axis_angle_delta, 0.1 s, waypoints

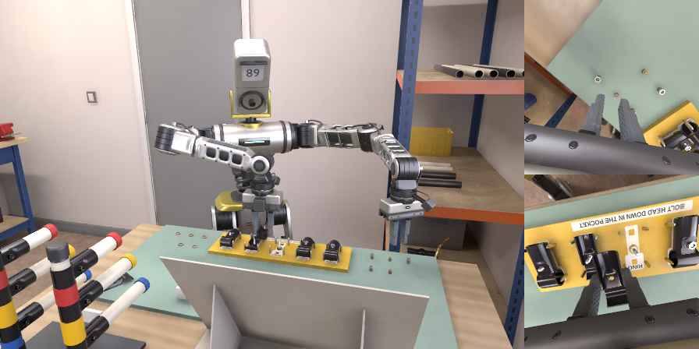R 462 -37 91, 0 0 -100, 42 91 0, 32. L 593 326 84, 0 0 -100, 10 -100 1, 22. Base. Camera 1484 -220 582, -94 17 -29, 18 98 -2

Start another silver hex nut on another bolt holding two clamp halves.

right position: 0.0 2.1 0.0; rotation: 0.04 -0.03 -1.00 1.6; gripper: 2.2
left position: 0.5 1.3 -0.6; rotation: 0.01 -0.01 1.00 12.1
base: 0.0 0.0 0.0
